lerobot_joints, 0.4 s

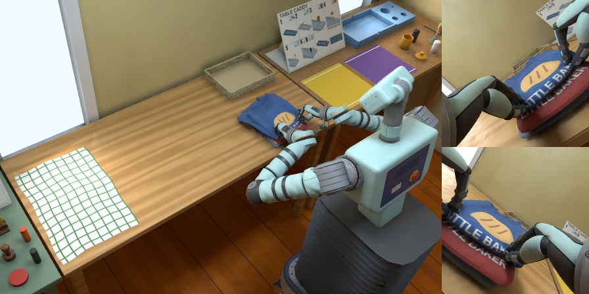R joints 36 35 -38 127 26 -88 86, 506 -82 61, 38 22 -90, 91 7 40, 1, tips 12 31 106, 19 42 105, 3 47 106. L joints 47 35 -53 128 30 -110 114, 487 55 60, 38 -16 -91, -92 -7 -38, 2, tips 14 -30 105, 19 -43 106, 4 -47 105. Torso joints 189. Base. Camera -445 1174 1491, 52 -44 -73, -60 -80 6
{"right_j1.pos": 35.9, "right_j2.pos": 35.2, "right_j3.pos": -38.4, "right_j4.pos": 127.1, "right_j5.pos": 26.3, "right_j6.pos": -87.7, "right_j7.pos": 86.0, "right_grip.pos": 2, "right_thumb_x.pos": 12.3, "right_thumb_y.pos": 30.7, "right_thumb_z.pos": 105.8, "right_index_x.pos": 19.0, "right_index_y.pos": 41.7, "right_index_z.pos": 105.4, "right_middle_x.pos": 3.5, "right_middle_y.pos": 47.4, "right_middle_z.pos": 105.7, "left_j1.pos": 46.9, "left_j2.pos": 34.6, "left_j3.pos": -53.0, "left_j4.pos": 127.8, "left_j5.pos": 30.4, "left_j6.pos": -109.8, "left_j7.pos": 113.7, "left_grip.pos": 3, "left_thumb_x.pos": 13.8, "left_thumb_y.pos": -30.2, "left_thumb_z.pos": 104.8, "left_index_x.pos": 19.4, "left_index_y.pos": -43.3, "left_index_z.pos": 105.9, "left_middle_x.pos": 3.7, "left_middle_y.pos": -47.1, "left_middle_z.pos": 104.8, "t1.pos": 189.2, "forward.pos": 0.0, "left.pos": 0.0, "turn_left.pos": 0.0}

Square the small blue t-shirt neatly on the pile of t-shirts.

{"right_j1.pos": 36.3, "right_j2.pos": 35.1, "right_j3.pos": -37.8, "right_j4.pos": 127.8, "right_j5.pos": 27.4, "right_j6.pos": -89.2, "right_j7.pos": 86.1, "right_grip.pos": 0, "right_thumb_x.pos": 14.4, "right_thumb_y.pos": 50.8, "right_thumb_z.pos": 98.6, "right_index_x.pos": 16.7, "right_index_y.pos": 31.6, "right_index_z.pos": 101.3, "right_middle_x.pos": 3.3, "right_middle_y.pos": 40.9, "right_middle_z.pos": 102.7, "left_j1.pos": 47.6, "left_j2.pos": 34.7, "left_j3.pos": -53.0, "left_j4.pos": 128.5, "left_j5.pos": 31.7, "left_j6.pos": -111.2, "left_j7.pos": 114.5, "left_grip.pos": 0, "left_thumb_x.pos": 14.0, "left_thumb_y.pos": -45.4, "left_thumb_z.pos": 99.3, "left_index_x.pos": 17.1, "left_index_y.pos": -32.9, "left_index_z.pos": 101.6, "left_middle_x.pos": 3.8, "left_middle_y.pos": -43.2, "left_middle_z.pos": 103.1, "t1.pos": 188.9, "forward.pos": 0.1, "left.pos": -0.1, "turn_left.pos": 0.0}
